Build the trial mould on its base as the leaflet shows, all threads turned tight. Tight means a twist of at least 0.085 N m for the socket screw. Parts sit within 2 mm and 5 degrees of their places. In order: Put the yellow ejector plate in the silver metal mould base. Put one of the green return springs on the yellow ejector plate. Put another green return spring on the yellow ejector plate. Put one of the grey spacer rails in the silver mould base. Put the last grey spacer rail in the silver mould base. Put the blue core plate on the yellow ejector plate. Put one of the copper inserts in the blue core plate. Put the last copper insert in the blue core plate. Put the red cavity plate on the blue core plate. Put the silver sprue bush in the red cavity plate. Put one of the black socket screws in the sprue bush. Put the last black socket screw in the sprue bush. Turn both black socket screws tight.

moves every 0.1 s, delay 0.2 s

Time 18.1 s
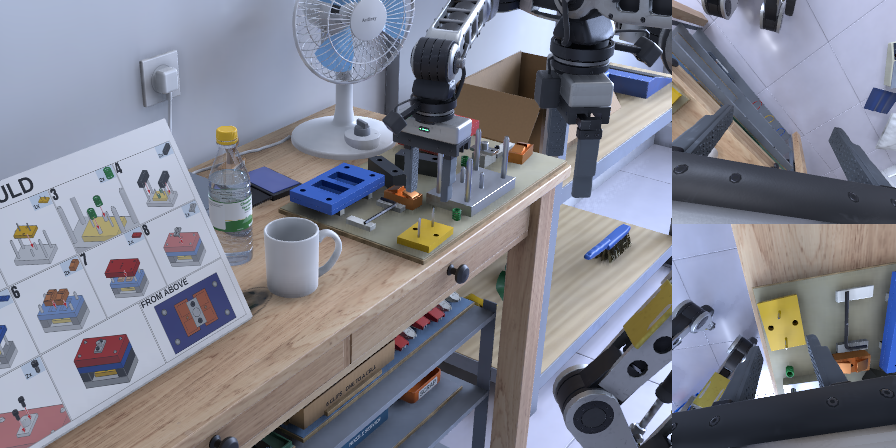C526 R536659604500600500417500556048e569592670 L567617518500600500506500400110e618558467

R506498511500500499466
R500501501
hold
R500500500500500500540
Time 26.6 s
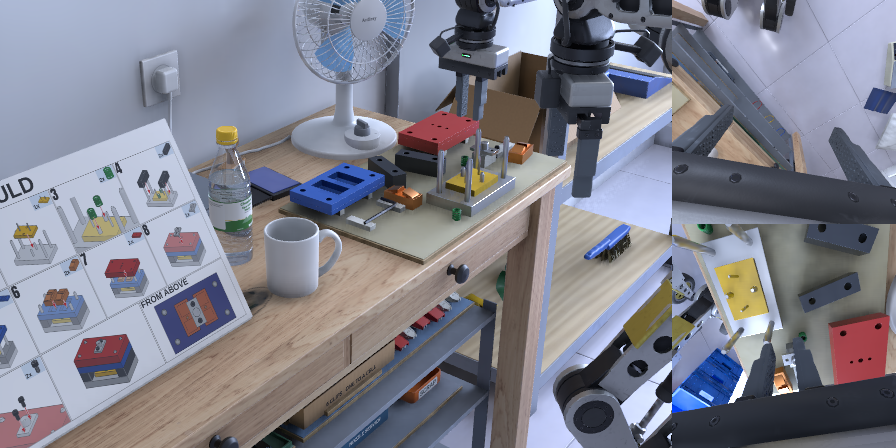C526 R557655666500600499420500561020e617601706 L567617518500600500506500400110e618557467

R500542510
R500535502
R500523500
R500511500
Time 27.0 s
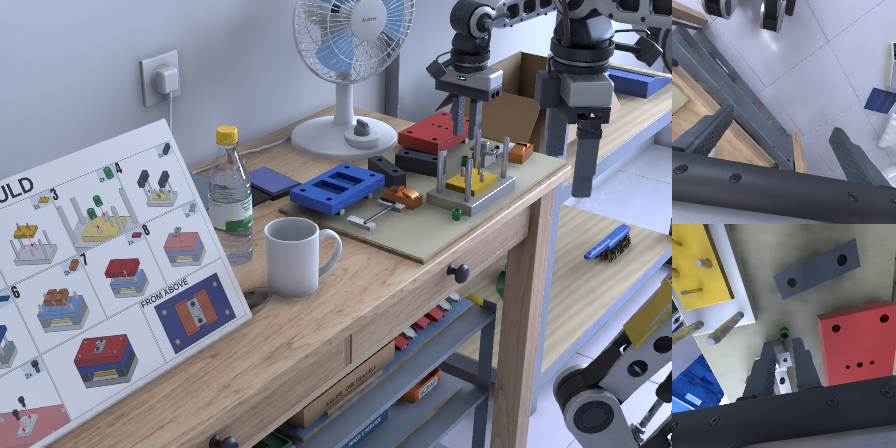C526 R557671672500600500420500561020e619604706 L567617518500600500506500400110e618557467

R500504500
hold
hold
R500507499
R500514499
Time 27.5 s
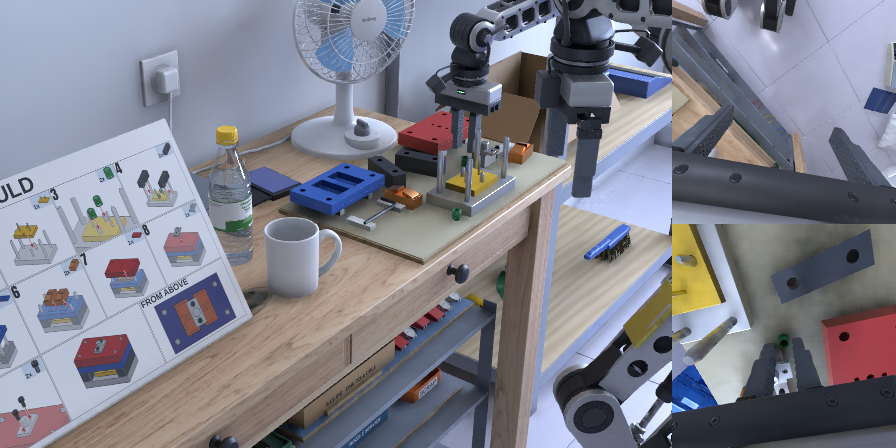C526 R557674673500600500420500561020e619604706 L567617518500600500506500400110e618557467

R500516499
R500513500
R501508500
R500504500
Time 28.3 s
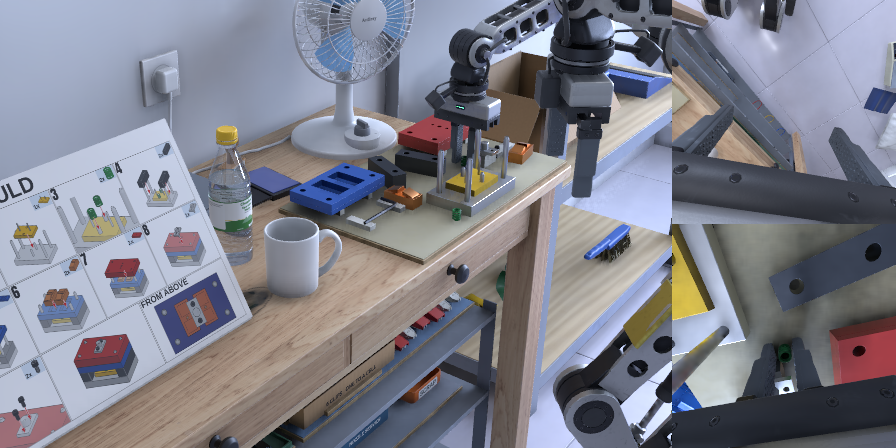C526 R557681672500600500420500561020e617605706 L567617518500600500506500400110e618557467

R500500500
hold
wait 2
R500490500
R500479500
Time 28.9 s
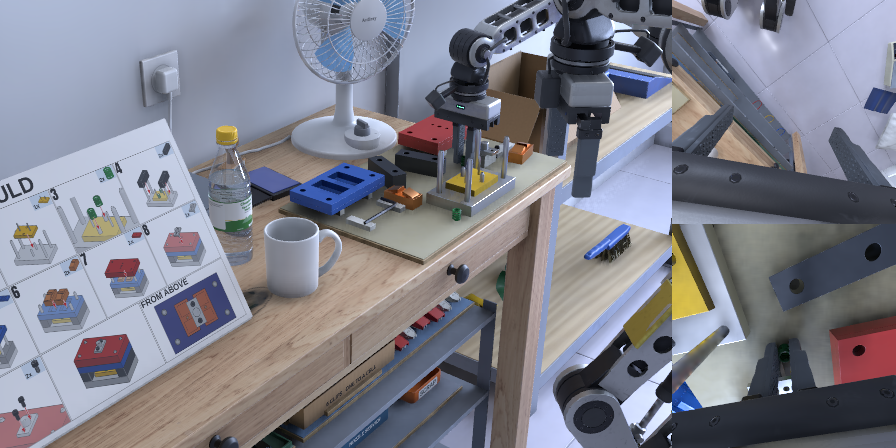C526 R557681672500600500420500561014e617605706 L567617518500600500506500400110e618557467

R500466500
R500458498
R499455491
R497458482
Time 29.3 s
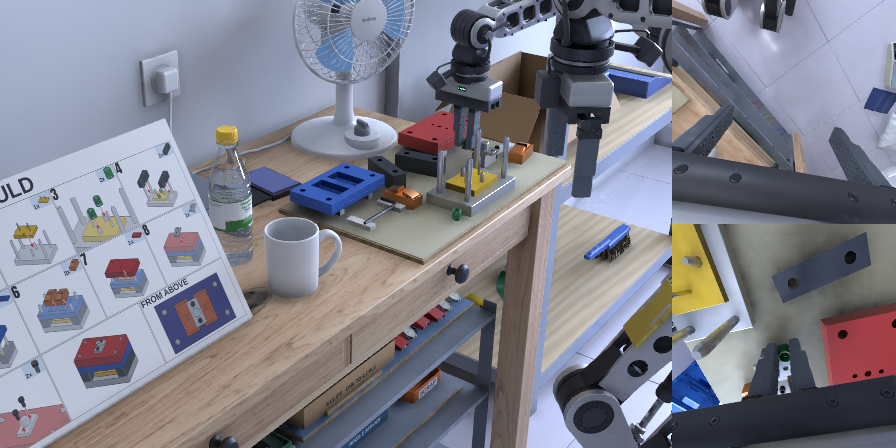C526 R557667672499600500420499561014e620603706 L567617518500600500506500400110e618557467

R494469468
R492482457
R492495453
R492506454e464493487
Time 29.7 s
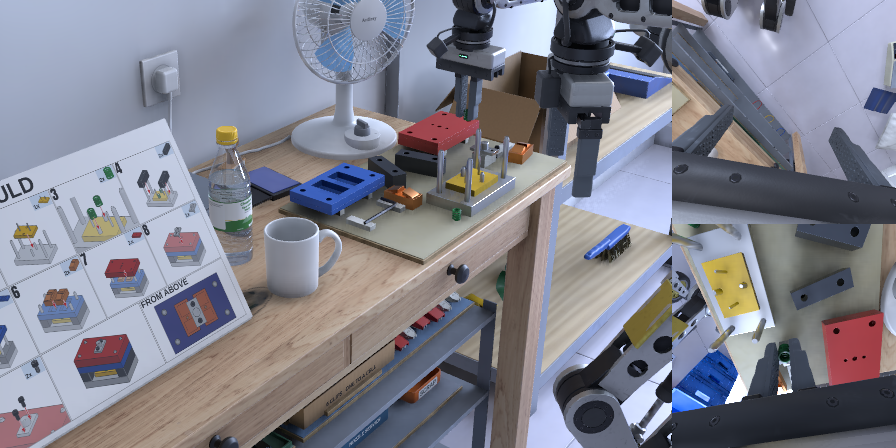C526 R555653659500600501420500561014e611601704 L567617518500600500506500400110e618557467

R494521464e471497488
R496531477e480504491
R499530489e491507496
R499521497
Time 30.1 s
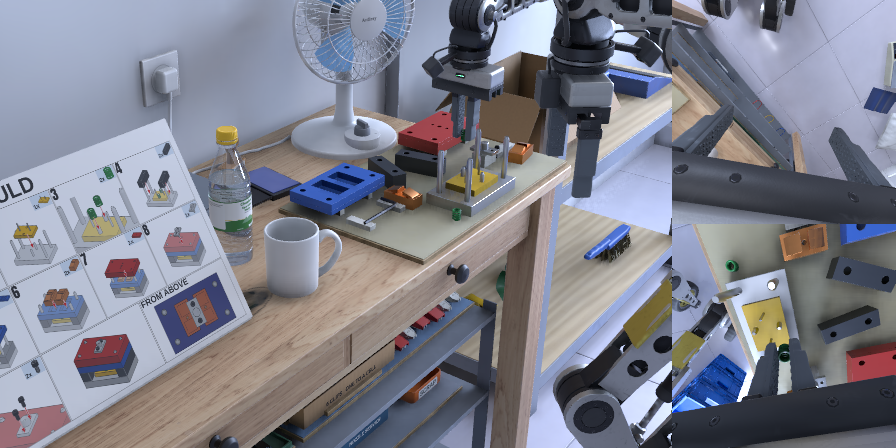C526 R553661644500600501420500561014e598600699 L567617518500600500506500400110e618557467

R500511500
hold
hold
hold
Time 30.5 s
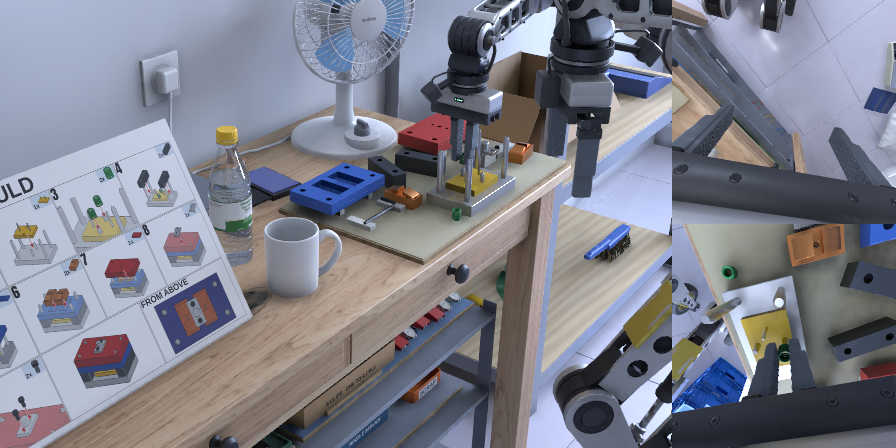C526 R553667643500600500421500561014e597602698 L567617518500600500506500400110e618557467

R500501501
R500503501
R500505501
R500506500
R500506500
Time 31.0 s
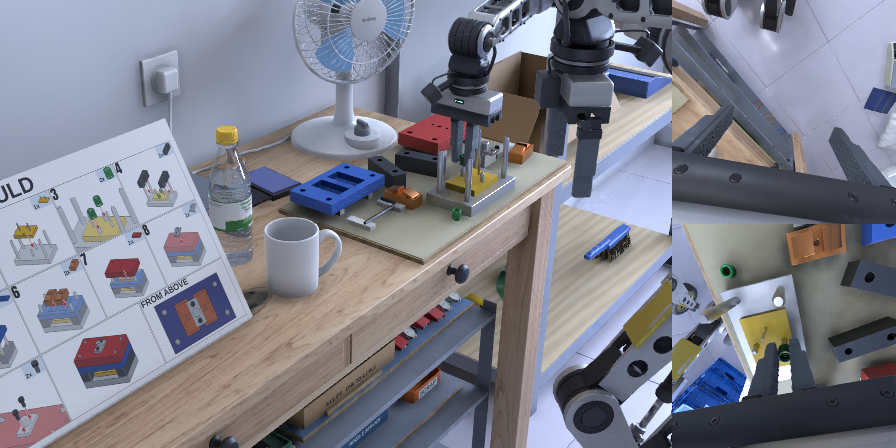C526 R553668643500600500421500561014e597602698 L567617518500600500506500400110e618557467

R500506500
R500506500
R500505500
R500505500
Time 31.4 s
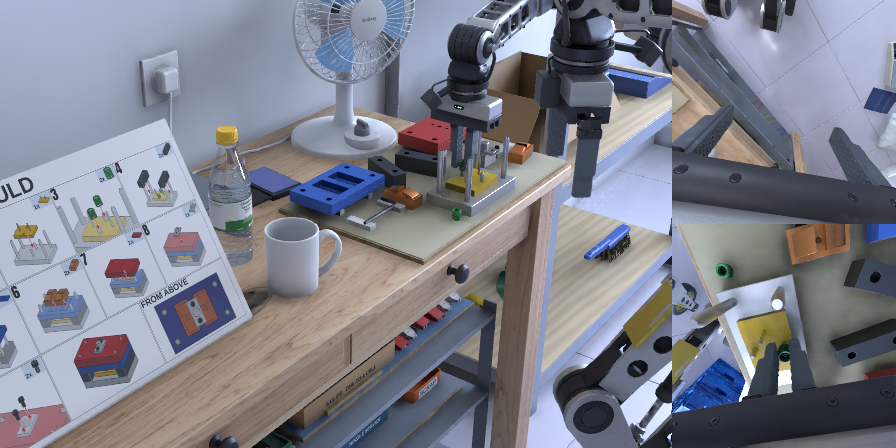C526 R553671643500600500420500561014e597603698 L567617518500600500506500400110e618557467

R500505500
R500504500
hold
hold
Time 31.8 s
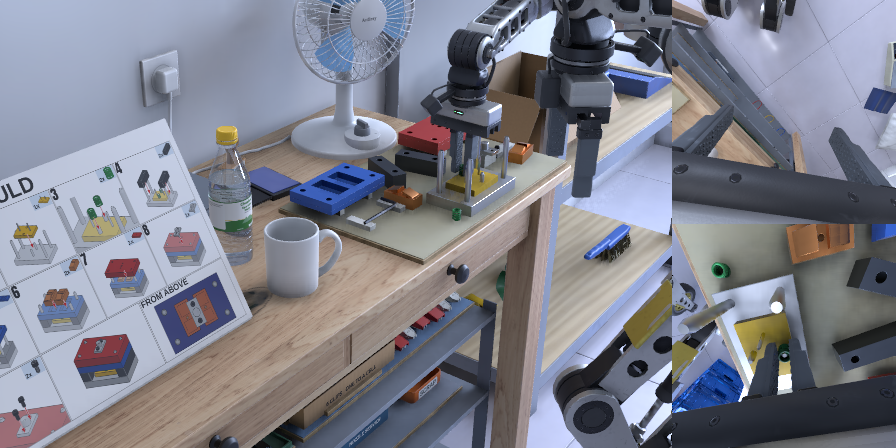C526 R553673643500600500420500561014e597603698 L567617518500600500506500400110e618557467

R500500500500500500510
R500500500500500500507
hold
hold
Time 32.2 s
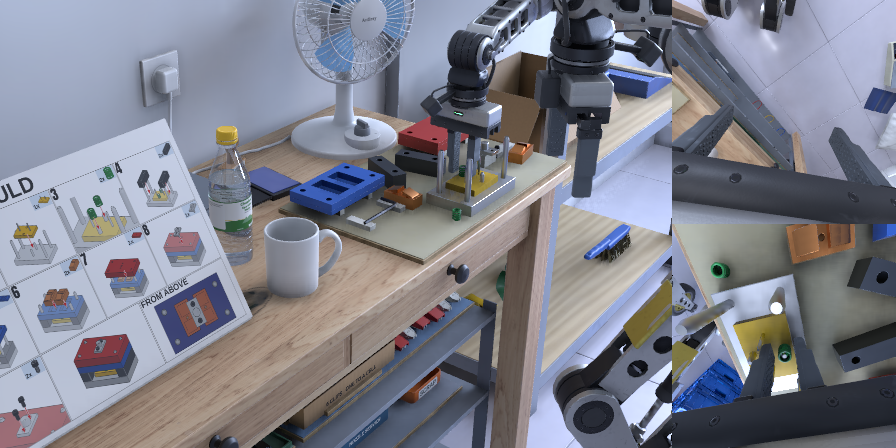C526 R553673643500600500421500561020e597603698 L567617518500600500506500400110e618557467

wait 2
R500489500
R500476499
R498463492500500499500
R497457484502500498510
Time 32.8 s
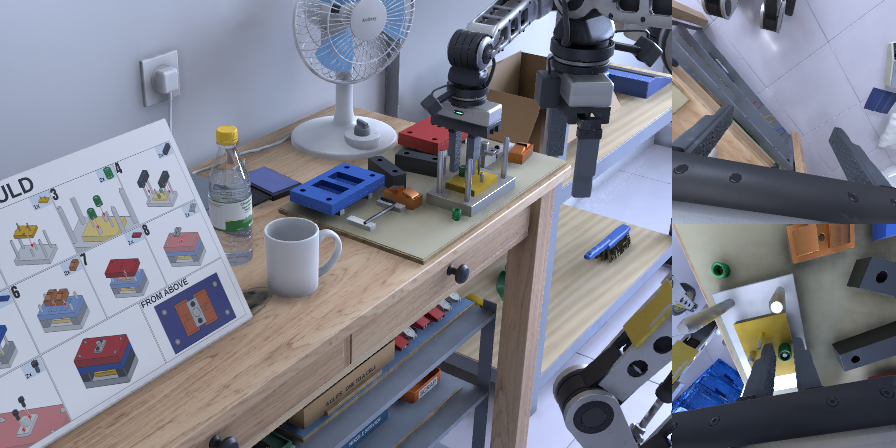C526 R553670643500600500421500561021e597602698 L567617518500600500506500400110e618557467

R494463471509500493500e459479472
R492477460515501488500
R491497455516500487500
R492515458513500490500
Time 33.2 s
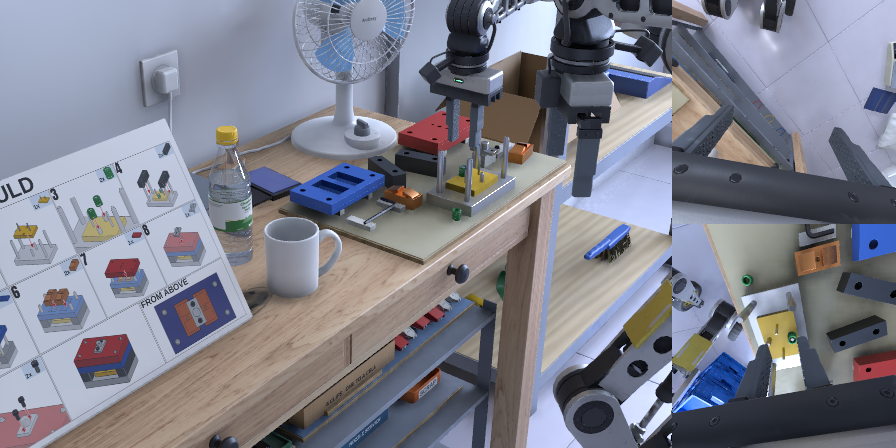C526 R551653634507599509421500561031e582595686 L568617518500600500506500400110e618557467

R495532472507500495500
R498543487502500498500
R499539497
R500527499
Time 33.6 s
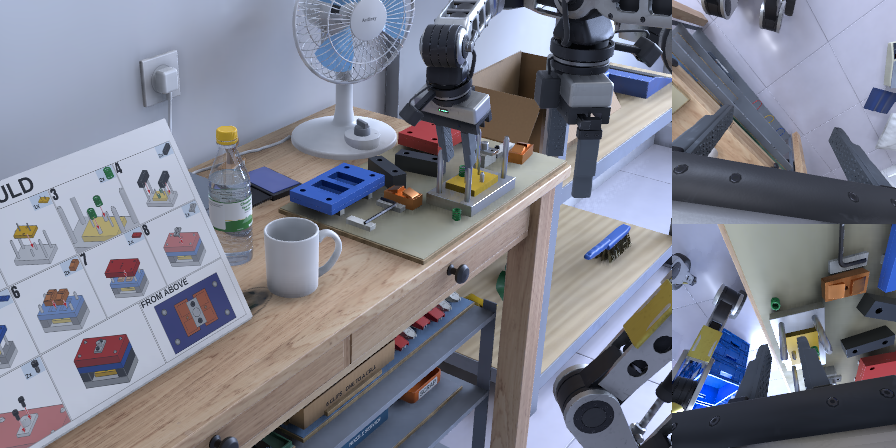C526 R548662619519595525421500561031e568599669 L567617518500600500506500400110e618557467

R500513499
R500504500
hold
hold
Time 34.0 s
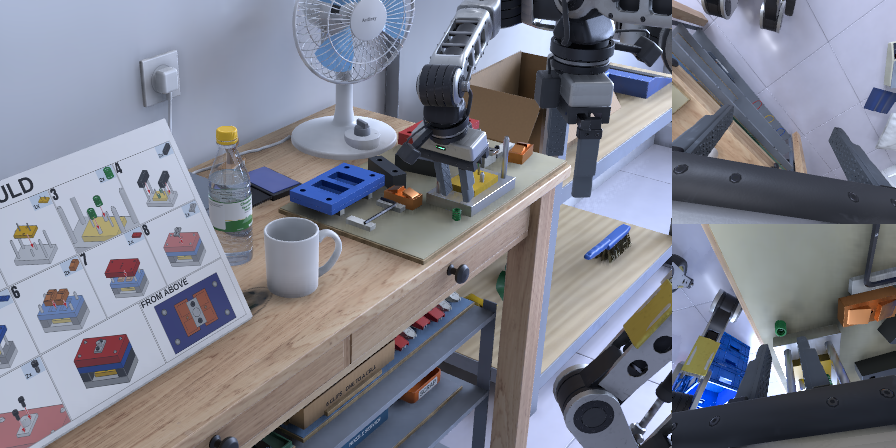C526 R548672618519595524421500561031e567603668 L567617518500600500506500400110e618557467

R500506499
R500513498
R500515498
R500513499
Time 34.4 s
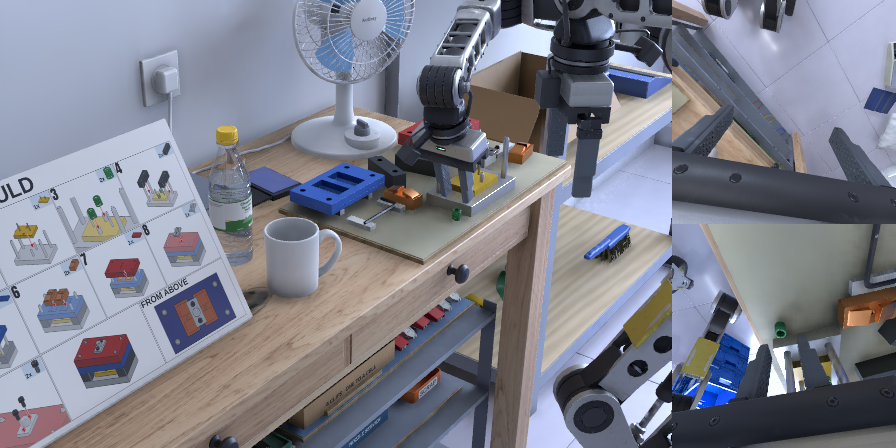C526 R548673618519595524421500561031e567603668 L567617518500600500506500400110e618557467

R500508499
hold
R499501500
R500500500500500500469e499495499
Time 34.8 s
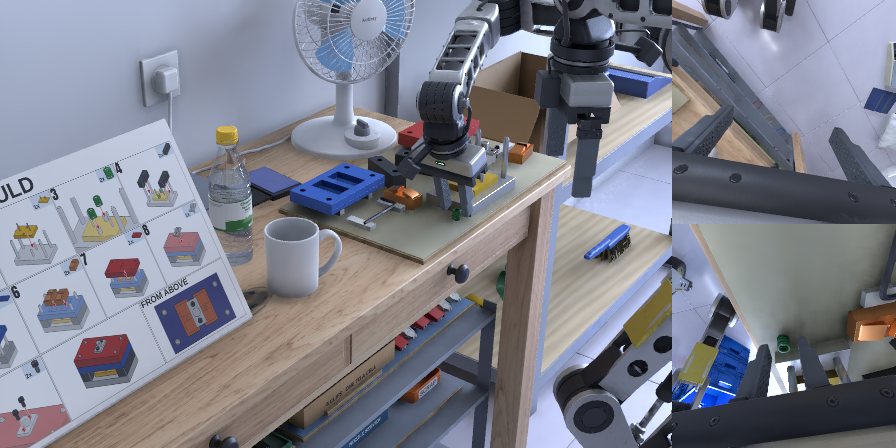C526 R548678617519595524421500561031e567606667 L567617518500600500506500400110e618557467

R500500500e499497498
hold
hold
hold
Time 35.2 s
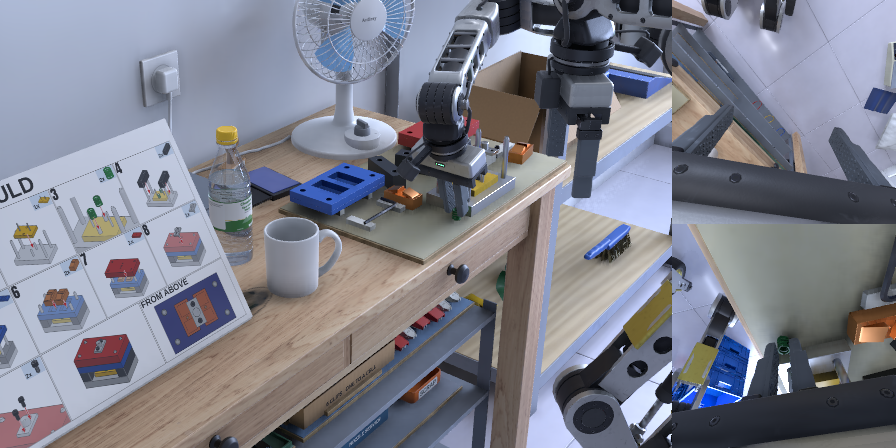C526 R548678617519595524421500561014e567605667 L567617518500600500506500400110e618557467

hold
R500488500
R500475500
R500460500
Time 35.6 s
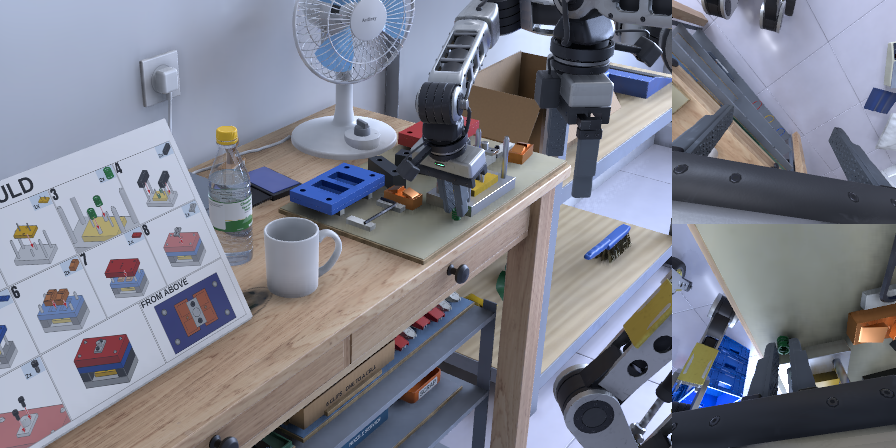C526 R548678618519595524421500561014e567604667 L567617518500600500506500400110e618557467

R501451502
R506449509
R512455518
R520474531
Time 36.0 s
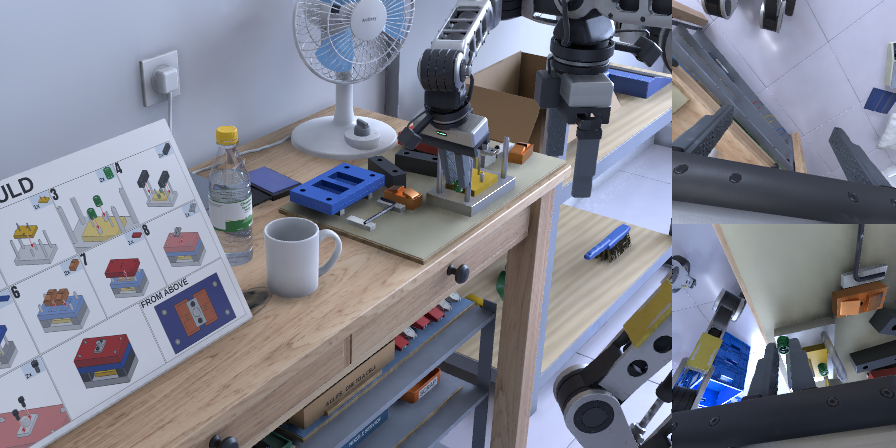C526 R548660618519595524421500561014e569596671 L567617518500600500506500400110e618557467

R525496540
R524519538e528507532
R518533528
R510532515
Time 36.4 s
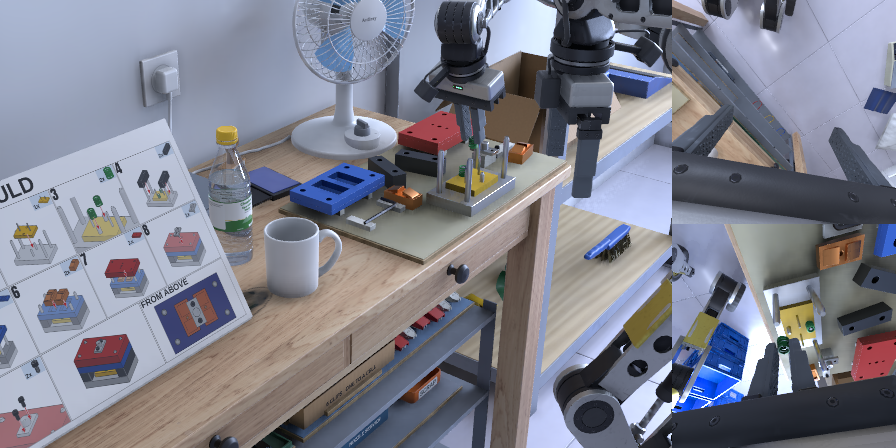C526 R557652632519595524421500561014e580594685 L567617518500600500506500400110e618557467

R503524505
R500513500
hold
R500500500
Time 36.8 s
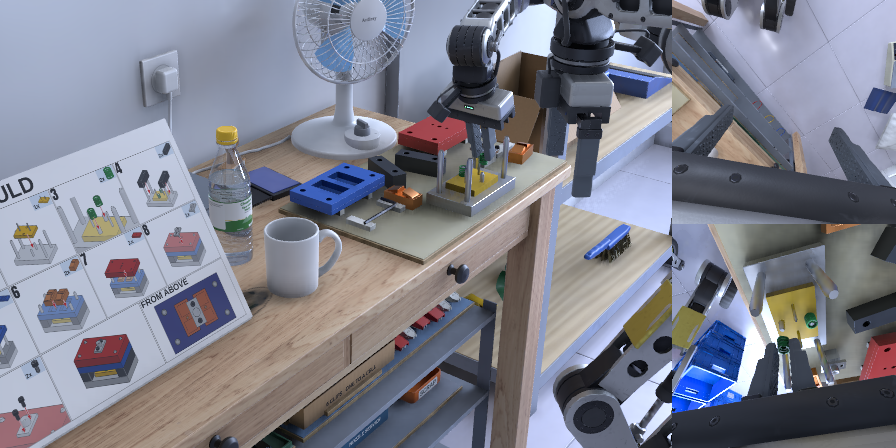C526 R561664638519595524421500561014e583599688 L567617518500600500506500400110e618557467

hold
R500500500
R500502500
R499504500
R499506500
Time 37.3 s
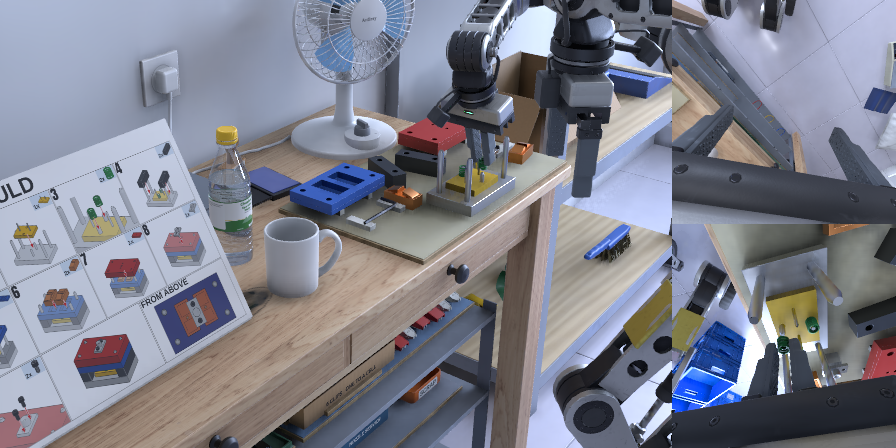C526 R561665638519595524421500561014e583599688 L567617518500600500506500400110e618557467

R500506500
R500506500
R500506500
R500506499
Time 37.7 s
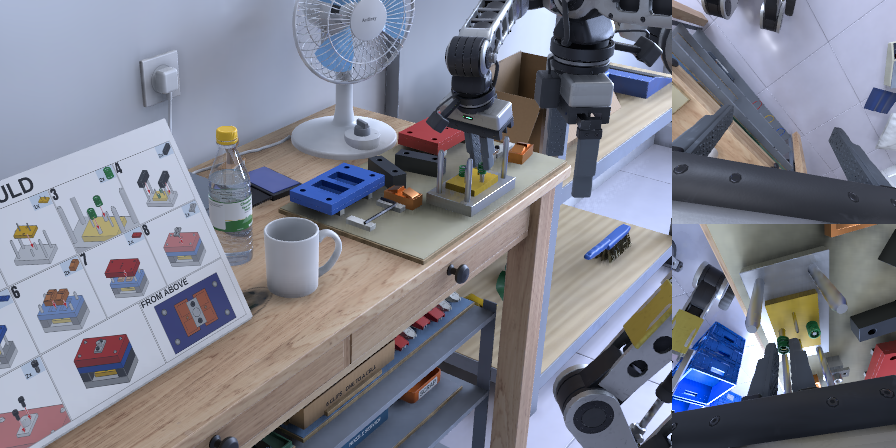C526 R561667638519595524421500561014e582600687 L567617518500600500506500400110e618557467

R500505500
R500505500
R500505500
hold
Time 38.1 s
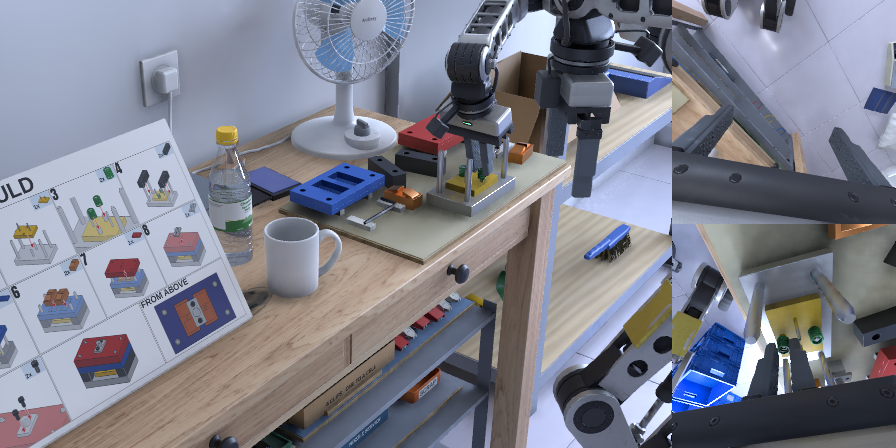C526 R561670638519595524421500561014e582601687 L567617518500600500506500400110e618557467

R500501500
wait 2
R500500500500500501510
R500500500500500501505
R500500500500500500500
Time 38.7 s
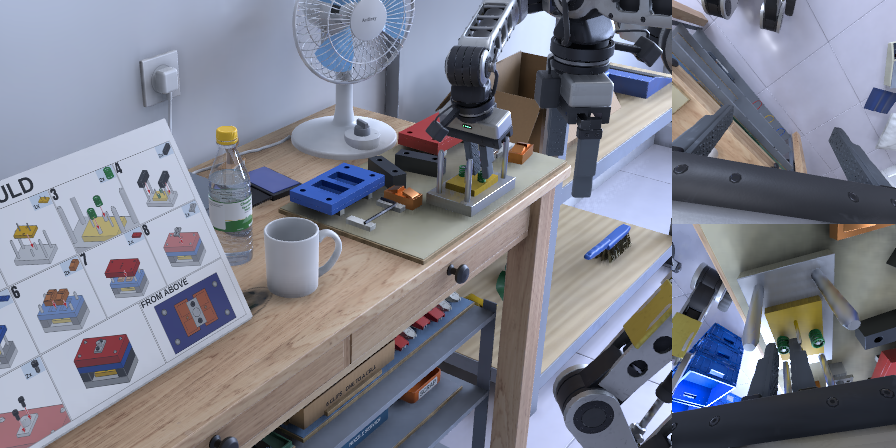C526 R561671638519595524421500561014e582601687 L567617518500600500506500400110e618557467

hold
hold
hold
R500489500
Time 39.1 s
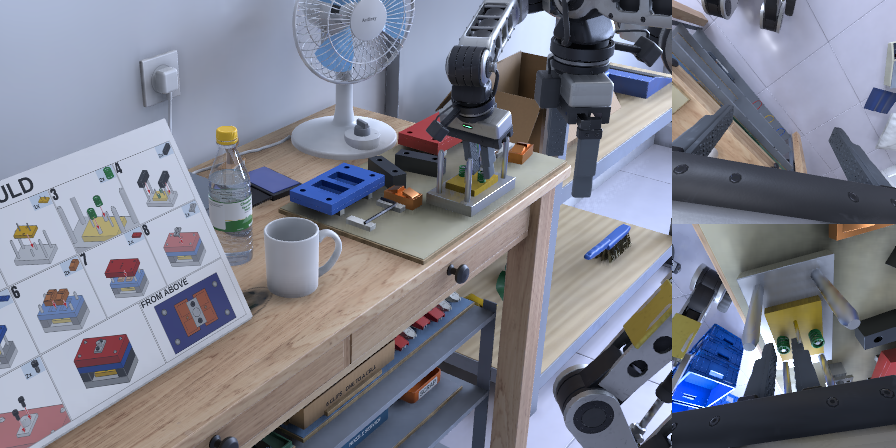C526 R561671638519595524421500561019e582601687 L567617518500600500506500400110e618557467

R499476501
R492465504500503500500
R482461509499506501540
R467472515495510505540e509487506
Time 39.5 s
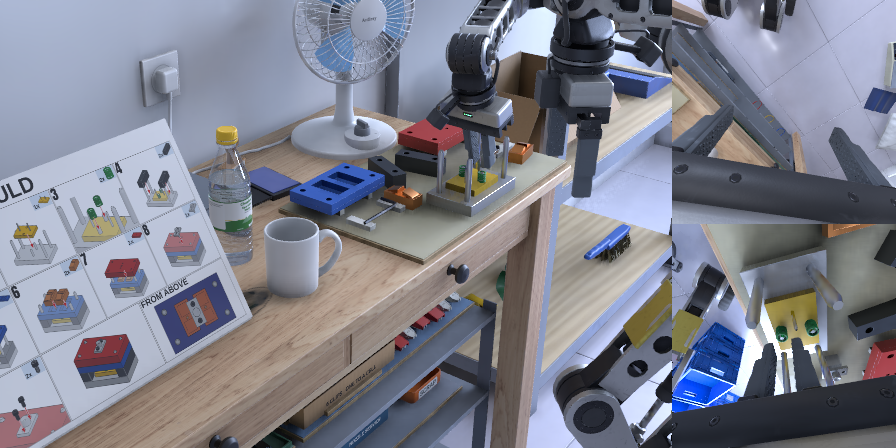C526 R559661639519595524422500562019e583598688 L567617518500600500506500400110e618557467

R456487520491514509540
R450495523490515511540
R448499524490515512540
R449505523492515511500
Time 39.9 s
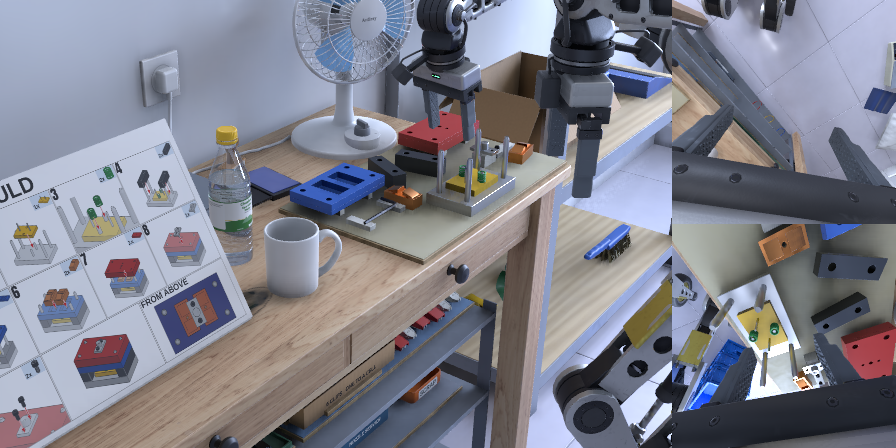C526 R542653646512599510435500576095e587596691 L567617518500600500506500400110e618558467

R453513522495515509500
R466527516498511505500
R481539509500506502500
R492537504
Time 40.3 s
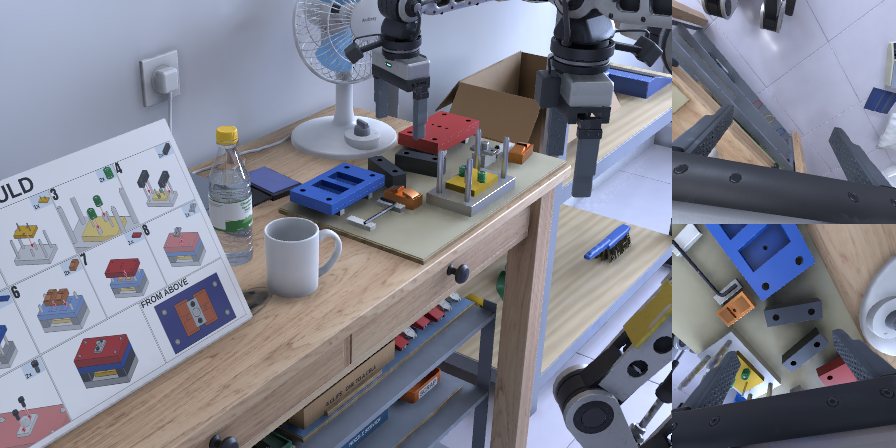C526 R523659655501600500452501588106e585599690 L567617518500600500506500400110e618557467

R498526501
R500513500500500501500
R500505499
hold
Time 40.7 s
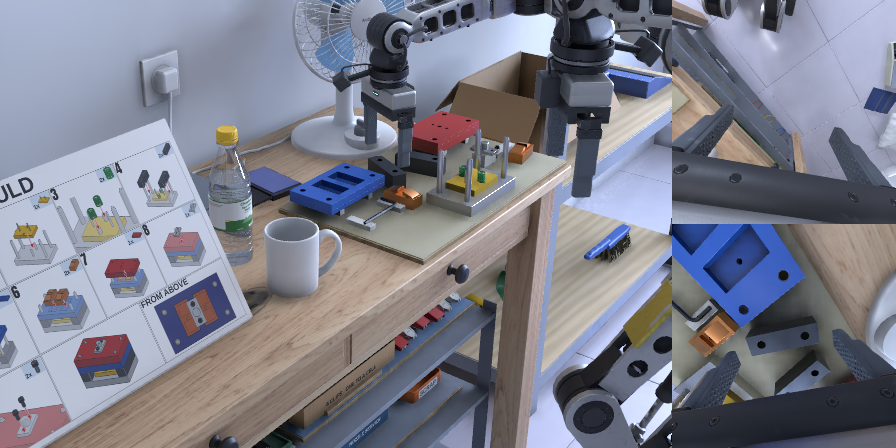C526 R520670656500600500454500589106e584603689 L567617518500600500506500400110e618557467

hold
R501508500
R501515500
R501518500
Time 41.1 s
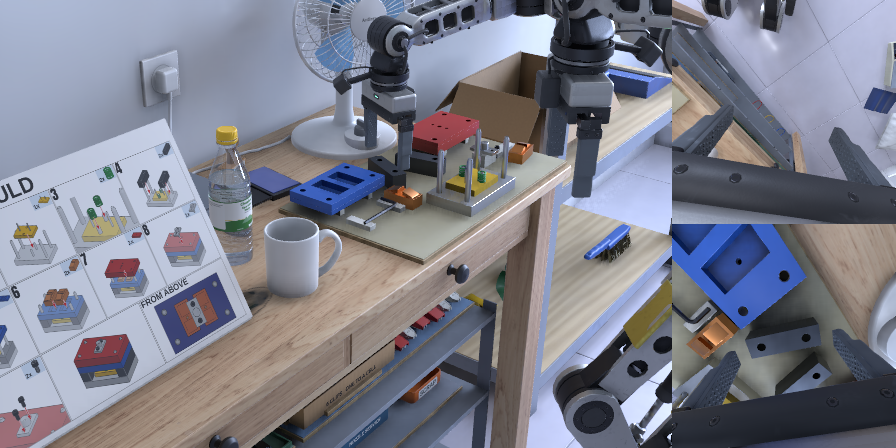C526 R521672656500600500454500589106e584604689 L567617518500600500506500400110e618557467

R500515500
R500509500
R500504500
hold
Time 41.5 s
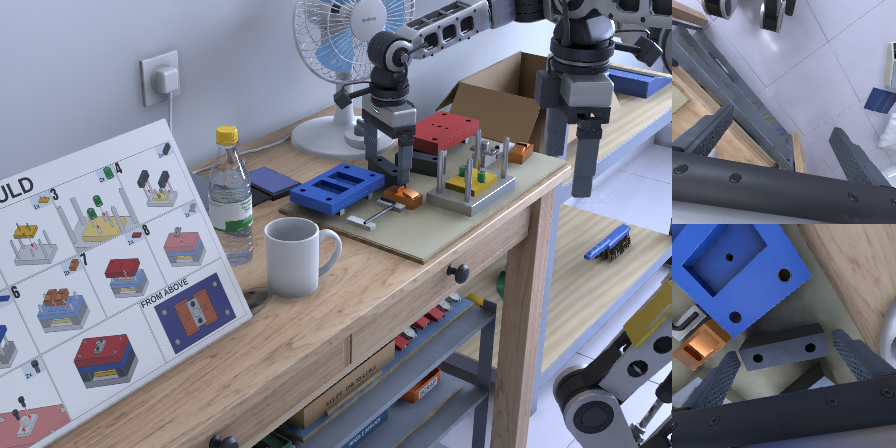C526 R521678656500600500454500589106e583606688 L567617518500600500506500400110e618557467

hold
R500500500500500500460
R500500500500500500460
R500500500500500500460
R500500500500500500490
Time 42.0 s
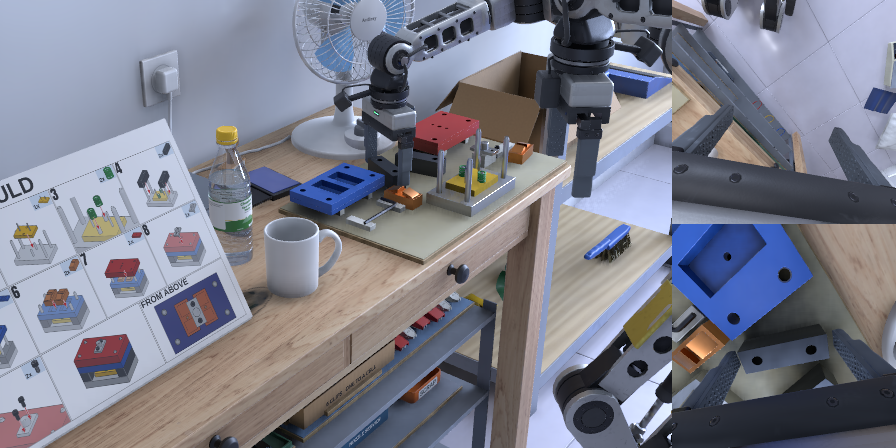C526 R521678656500600500454500589092e583606688 L567617518500600500506500400110e618557467

R500500500500500500490
R500500500500500500490
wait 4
R500489500e499492500
R500477499
R501461497500499501500
